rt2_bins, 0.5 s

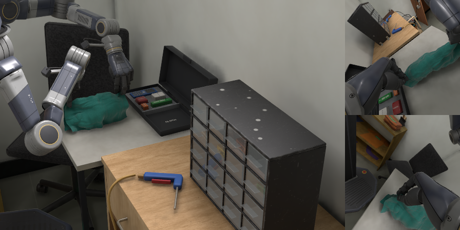R 287 -14 82, 0 0 -100, -28 96 0, 0, tips 14 36 126, 23 47 125, 7 49 126, -10 43 55, -22 42 51. L 473 40 83, 0 0 -100, -28 96 0, 0, tips 12 -44 123, 23 -44 124, 6 -59 125, -10 -41 60, -22 -41 54. Base. Camera 314 -1838 996, 17 86 -48, 98 -19 0

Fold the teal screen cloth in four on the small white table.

0 118 165 97 128 128 128 255 128 128 128 128 128 128 128 128 128 128 128 128 128 128 128 117 164 97 128 128 128 255 128 128 128 128 128 128 128 128 128 128 128 128 128 128 128 128 128 128
